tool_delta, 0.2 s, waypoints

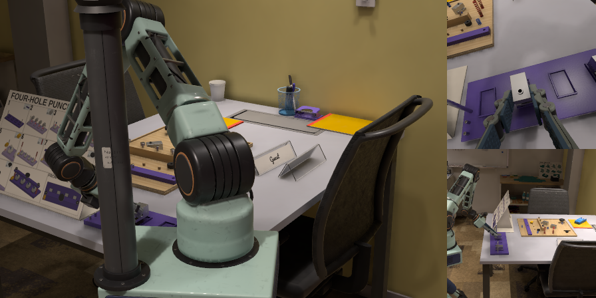R -248 697 1500, 38 69 61, 85 1 -53, 29. Base. Camera 762, -1 34 94, 100 2 0

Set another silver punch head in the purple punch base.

R500500500500500500490 B500500500
